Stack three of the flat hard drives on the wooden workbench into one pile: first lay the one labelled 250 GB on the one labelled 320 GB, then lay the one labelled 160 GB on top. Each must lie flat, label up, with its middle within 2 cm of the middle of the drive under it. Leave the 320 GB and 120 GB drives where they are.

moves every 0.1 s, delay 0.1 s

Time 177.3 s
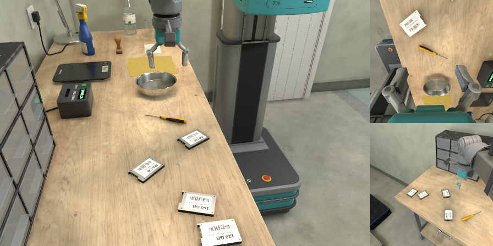C534 R492581427500600500402500482070e505532449

hold
R503500499500505500500
R507500499500513500500
R512500498500521500500
R516500497500528500500
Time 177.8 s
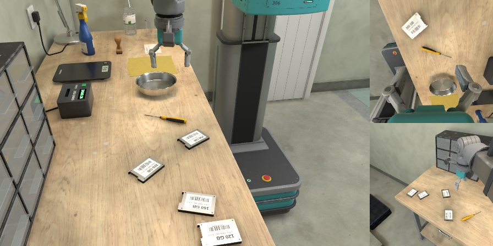C534 R494581427500600500400500492070e507532449

R518500496500532500500
R518500496500533500500
R518500496500533500500
R518500497500533500500
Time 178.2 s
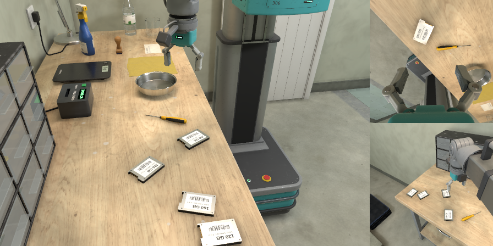C534 R502581425500600500410500543070e513532447

R516500497499529500500
R512500497499523500500
R507500498500515500500
R503500500
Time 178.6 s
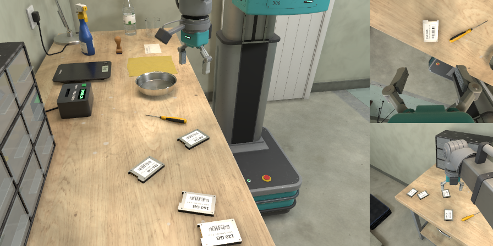C534 R509581424500600500434500575070e520532447

hold
hold
hold
R500501500
R500505500e499505500
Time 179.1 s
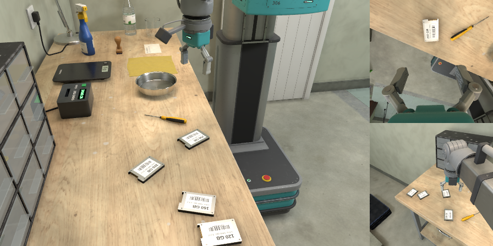C534 R509581424500600500435500576070e520532447

R500511500e499511500
R500516500e499516500
R500520500e499519500
R500524500e499521500
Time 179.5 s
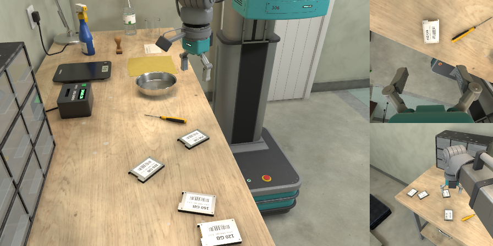C534 R509587424500600500435500576070e520537447

R500529500e499522500
R500529500e500522500
R500527500e500521500
R500528500e500521500
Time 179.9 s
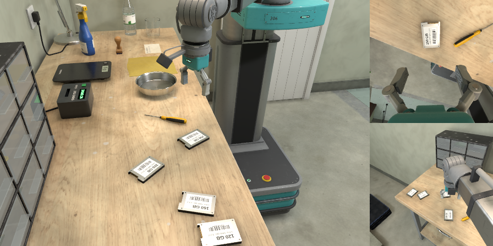C534 R509597424500600500435500576070e520547447

R500528500e500521500
R500528500e500521500
R500527500e500521500
R500528500e500521500
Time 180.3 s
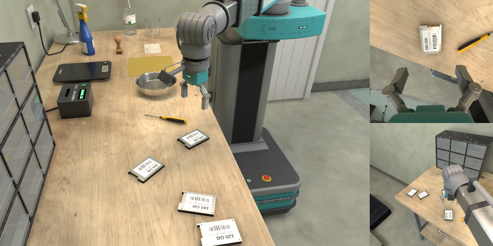C534 R509607424500600500435500576070e520557447

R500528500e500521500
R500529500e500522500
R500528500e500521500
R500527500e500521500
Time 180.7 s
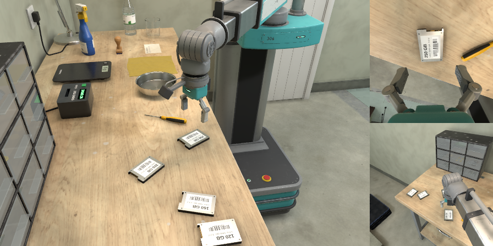C534 R509617424500600500435500576070e520567446

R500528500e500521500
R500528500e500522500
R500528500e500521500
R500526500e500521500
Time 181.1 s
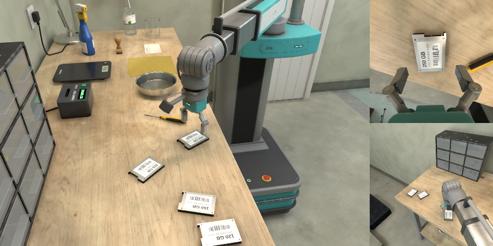C534 R509627424500600500435500576070e520577446

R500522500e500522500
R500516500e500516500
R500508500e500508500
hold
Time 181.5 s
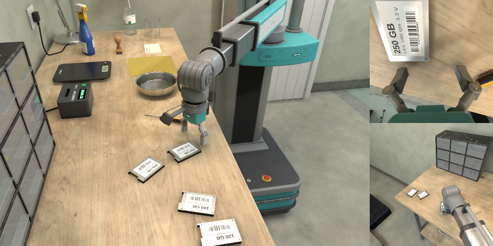C534 R509635424500600500435500576070e520586446

hold
R500499500
R500496500e500497500
R500492500e500492500
R500491500e500491500
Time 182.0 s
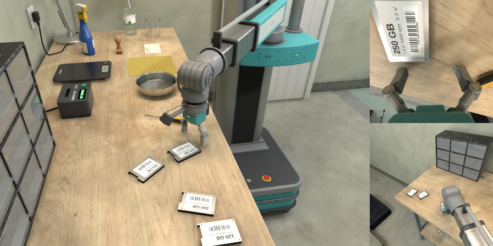C534 R509634424500600500435500576070e520585446

hold
hold
hold
R494500486500502500500
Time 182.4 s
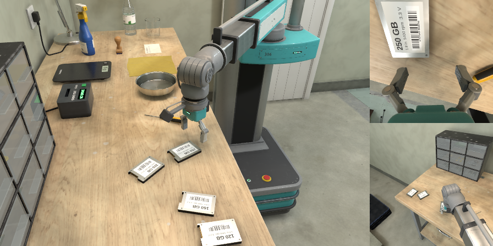C534 R509632424500600500435500576070e520583446

R487500472500504500500
R484500466500504500500
R486499470500503500500
R492499482
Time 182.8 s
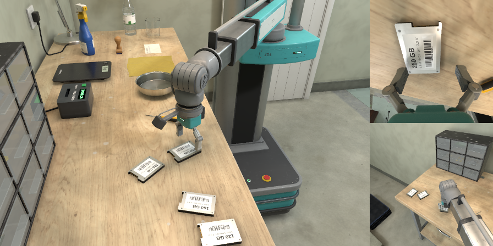C534 R504632414500600500439500579070e516583437

R497500495
R500500501
hold
hold
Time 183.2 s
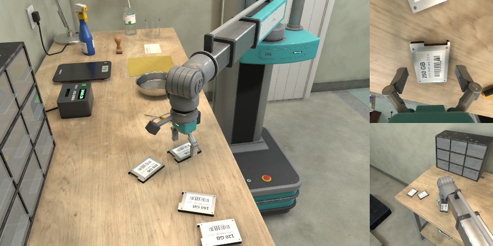C534 R502632410500600500440500580070e513583432

R500503500e500503500
R500507500e500507500
R500508500e500508500
hold
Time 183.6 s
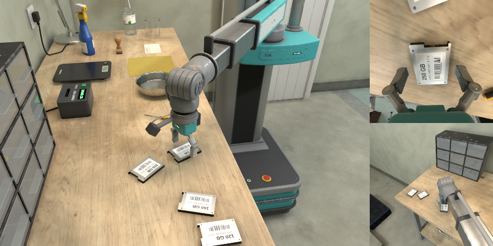C534 R502634409500600500440500580070e513585432

hold
R500500500500500500460
R500500500500500500460
R500500500500500500460
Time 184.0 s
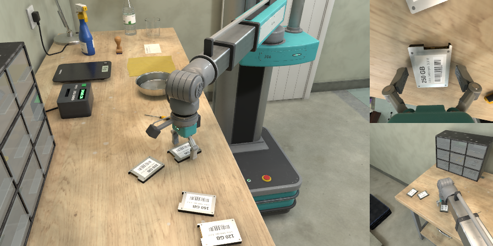C534 R502635410500600500440500580069e513586432

R500499500500500500460
R500499500500500500460
R500500500500500500490
R500500500500500500490
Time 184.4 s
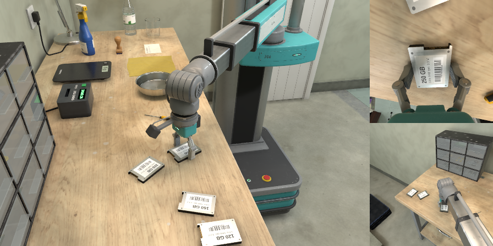C534 R502635409500600500440500580054e513586432

R500500500500500500490
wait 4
R500499500
R500494500e500494500
R500487500e500487500
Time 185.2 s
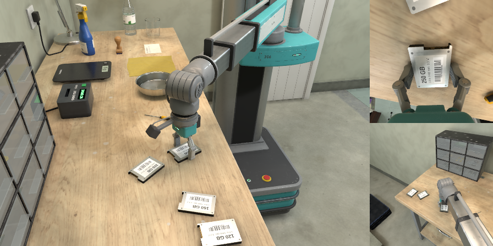C534 R502635409500600500440500580053e513586432

R500483500e500483500
R500485500e500485501
R500492500e500492501
hold
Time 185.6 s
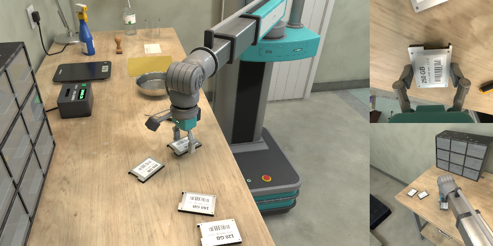C534 R502629409500600500440500580053e513580432

hold
hold
hold
R492500494500498500500
R483499488500495500500
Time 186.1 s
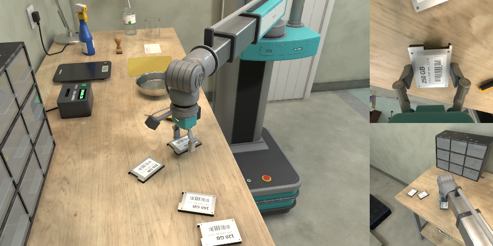C534 R502628409500600500440500580053e513579432

R474500481500492500500
R468500477500490500500
R465500474500489500500
R467500475499489501500
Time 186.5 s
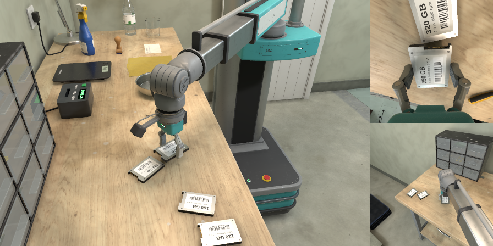C534 R494628403500600500433500574053e503579424

R473499480499490501500
R479499486500493500500
R489500492500496500500
hold
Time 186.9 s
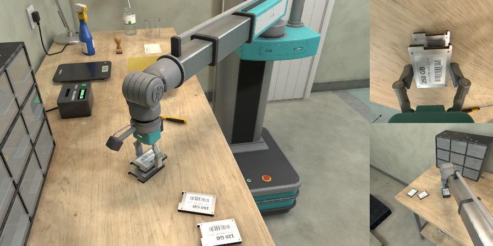C534 R479628392500600500421500562053e492579415

hold
hold
hold
R500504500e500505500
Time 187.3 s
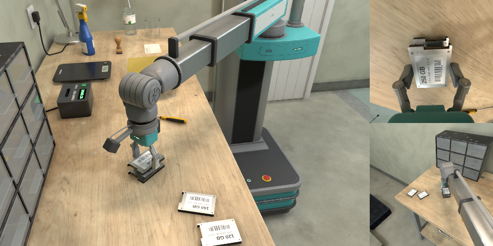C534 R479628392499600499421500561053e491579414

R500510500e500511500
R500514500e500514500
R500511500e500511500
hold
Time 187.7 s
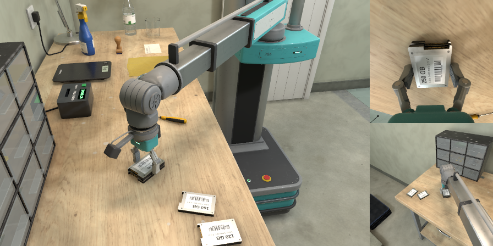C534 R479633392499600499421500561053e491583414

hold
hold
hold
R500500500500500500517
hold
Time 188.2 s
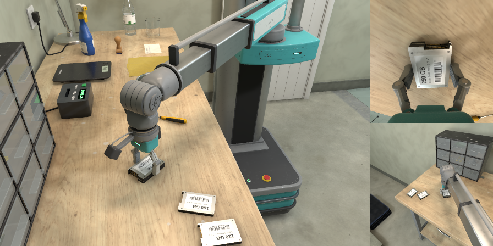C534 R479633392499600499421500561053e491584414

hold
hold
hold
hold
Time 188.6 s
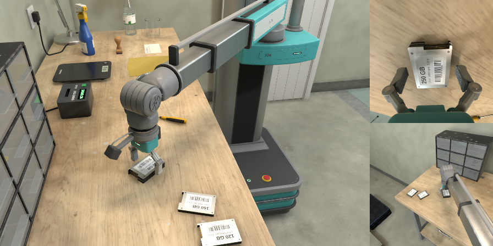C534 R479633392499600499421500561070e491584414

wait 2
R500498500
R500493500e500494500
R500488500e500489500
R500488500e500489500
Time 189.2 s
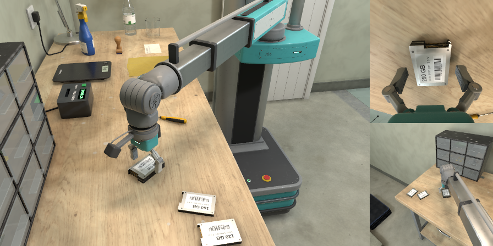C534 R479632392499600499421500561070e491583414

hold
hold
hold
R508500493500508500500
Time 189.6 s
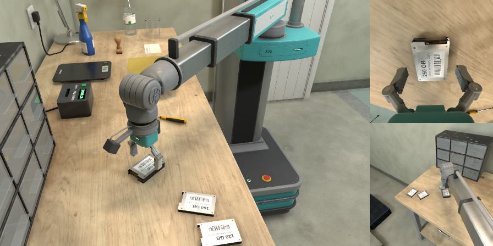C534 R479629392499600499421500561070e491580414

R517499485500517500500
R526499477500526500500
R531500473500532499500
R534500470500534499500
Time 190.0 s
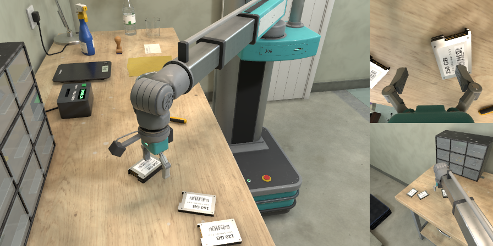C534 R486629386499600499437500578070e497580409

R534500470500534500500
R534499470500535500500
R533499471499534499500
R527500476499528499500
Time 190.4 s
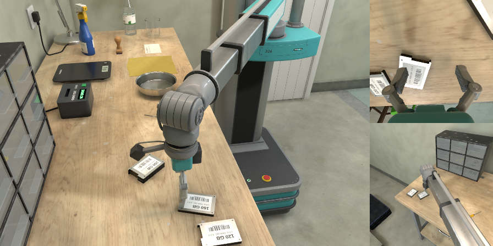C534 R503629371500600500491500600070e510580396

R520500482500521500500
R511500490500512500500
hold
hold
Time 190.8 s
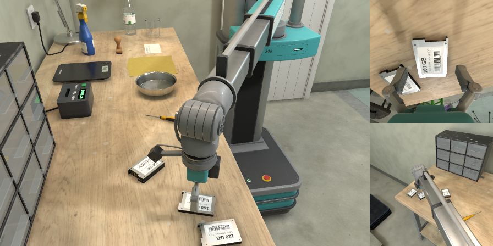C534 R510629364500600500518500598070e518580388

hold
R500505500e500505500
R500512500e500512500
R500516500e500516500
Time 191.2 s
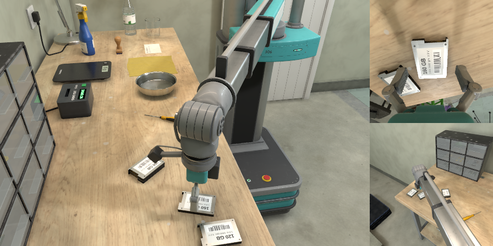C534 R510630364500600500518500598070e518581388

R500514500e500514500
hold
hold
hold
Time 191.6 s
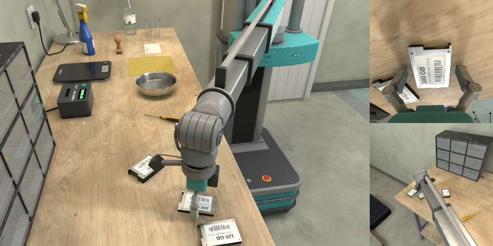C534 R510635364500600500518500598070e518586388

R500500500500500500460
R500500500500500500460
R500500501500500500460
R500499501500500500460
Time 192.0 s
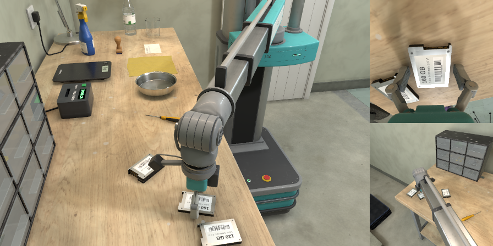C534 R510635364500600500518500598065e518586388

R500500500500500500460
R500500500500500500490
R500500500500500500490
R500500500500500500490
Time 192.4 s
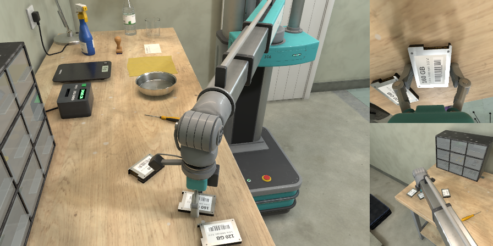C534 R510635365500600500518500598053e518586388

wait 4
R500497500
R500491500e500491500
R500483500e500484500
R500479500e500480500
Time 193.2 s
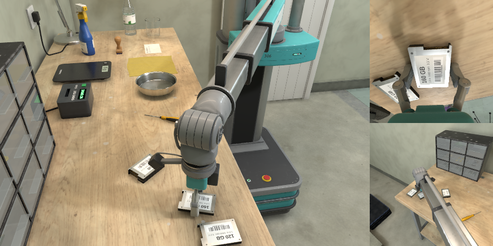C534 R510633364500600500518500598053e518584388

R500482500e500483500
R500490500e500491500
hold
hold
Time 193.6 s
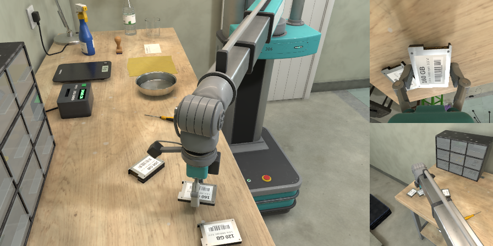C534 R510626364500600500518500598053e518577388

hold
hold
R492500508500492500500
R483500516500482500500
R474499523500474500500
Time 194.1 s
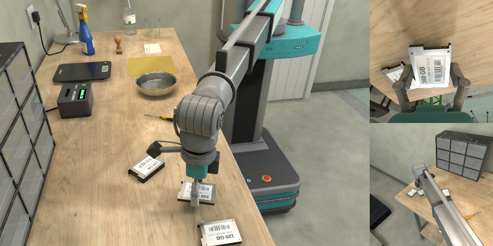C534 R509626366500600500513500599053e517577389

R469500528500469500500
R466500530500467500500
R466500531500466500500
R466500530500465501500
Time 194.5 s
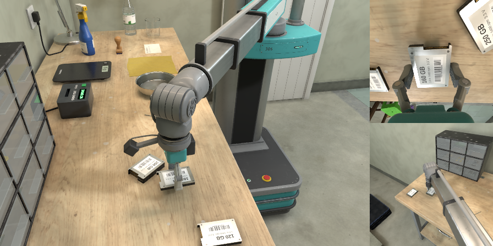C534 R496626377500600499468501595053e505577401

R467500529500466501500
R473500525500472501500
R480500518500480500500
R489500509501489500500
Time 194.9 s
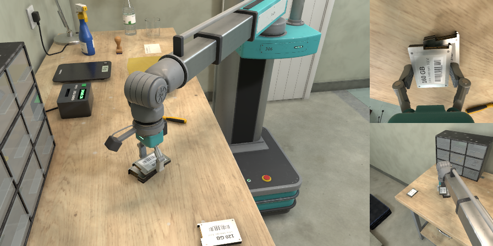C534 R482626389500600499428501569053e493577412

R496500503
hold
hold
hold
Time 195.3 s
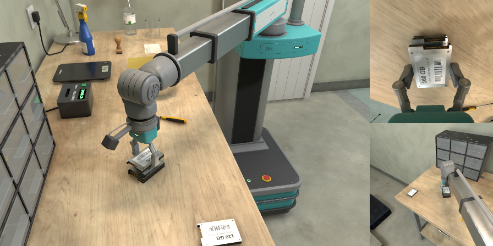C534 R479626392500600500421500561053e491577414

R501504500e501505501
R500511500e501511501
R500514500e500515501
R500510500e500511501
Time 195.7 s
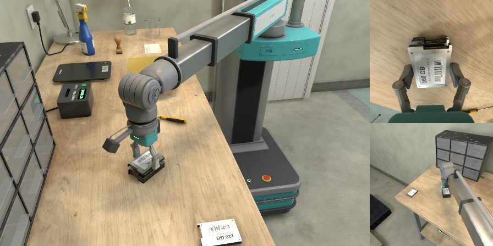C534 R479629392500600500421500562053e491580414

hold
hold
hold
hold
R500501500500500500517
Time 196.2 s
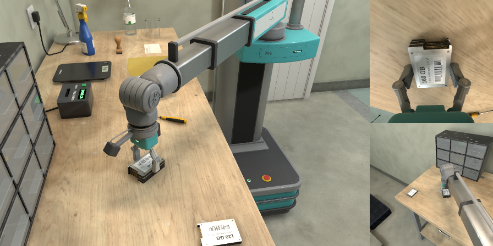C534 R479631392500600500421500562053e491582414

hold
hold
hold
R500499500
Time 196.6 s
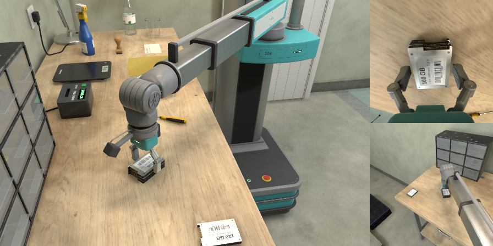C534 R479631392500600500421500562066e491582414

hold
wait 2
R500498500
R500492500e501493500
R500484500e501485501
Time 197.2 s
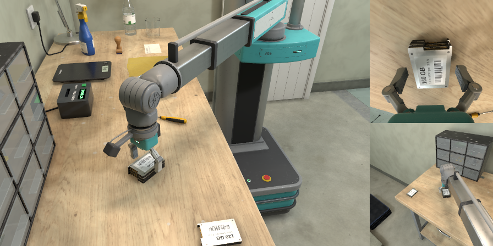C534 R479631392500600500421500562070e491582414

R500477500e501480501
R500473500e501478501
R500471500e501478501
R500471500e501479501
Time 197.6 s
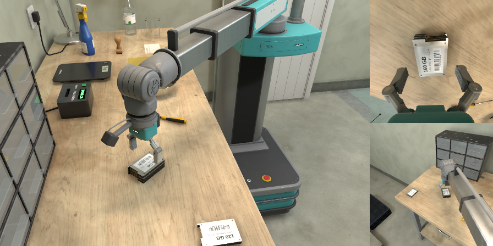C534 R479623392500600500421500562070e491574414

R500472500e501479501
R500476500e501479501
R500484500e501484501
hold
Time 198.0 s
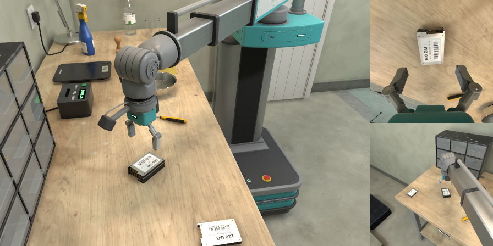C534 R479613392500600500421500562070e491564414

hold
hold
hold
hold
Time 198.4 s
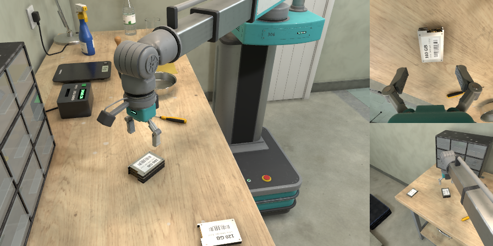C534 R479611392500600500421500562070e491562414

hold
hold
hold
hold
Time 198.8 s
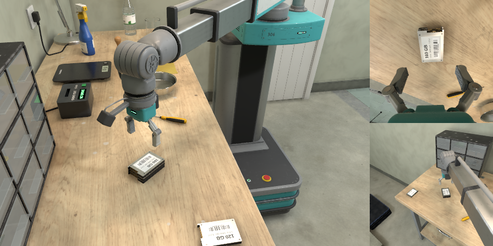C534 R479611392500600500421500562070e491562414

hold
hold
hold
hold
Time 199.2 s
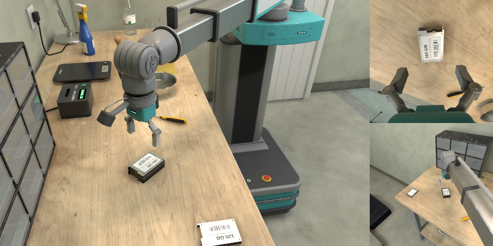C534 R479611392500600500421500562070e491562414

done
